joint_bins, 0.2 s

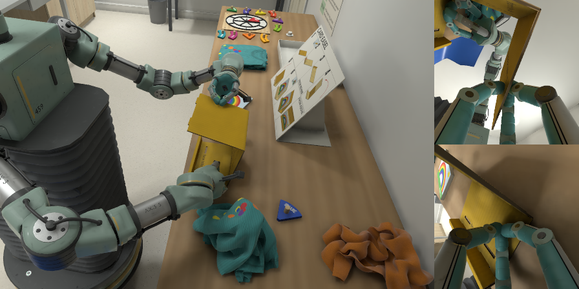R joints 75 33 -83 79 -79 57 -68, 595 -34 10, 11 77 -63, -8 -63 -77, 3, tips 0 -14 146, 6 -3 142, -7 -4 143. L joints 50 21 -8 71 -103 110 -35, 573 112 177, -3 -100 0, 88 -3 48, 0, tips 0 7 146, 6 -7 146, -7 -1 145. Torso joints 220. Base. Camera 654 -645 693, -8 74 -67, 98 16 7

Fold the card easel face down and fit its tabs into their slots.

129 128 128 128 128 128 129 0 128 128 128 128 128 128 128 128 128 132 129 117 112 126 137 62 26 128 128 128 128 128 128 128 127 128 127 128 128 128
